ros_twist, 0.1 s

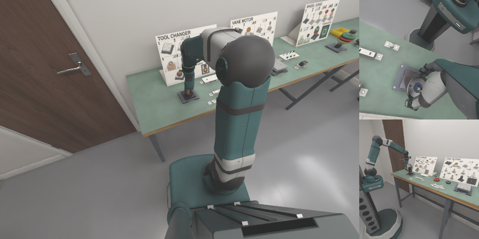R 566 51 964, 60 -7 -80, -79 9 -60, 71, tips 15 5 124, 24 91 126, 6 91 125. Base. Camera 8 166 1483, 52 -5 -85, -10 -99 0

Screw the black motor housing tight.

twist: {linear: {x: 0.005, y: 0.000, z: -0.007}, angular: {x: 0.00, y: 0.02, z: -2.02}}
gripper: {position: 0.055}
thumb: {thumb_x: 0.000, thumb_y: 0.000, thumb_z: 0.000}
index: {index_x: 0.000, index_y: 0.000, index_z: 0.000}
middle: {middle_x: 0.000, middle_y: 0.000, middle_z: 0.000}
cmd_vel: {linear: {x: 0.000, y: 0.000}, angular: {z: 0.00}}
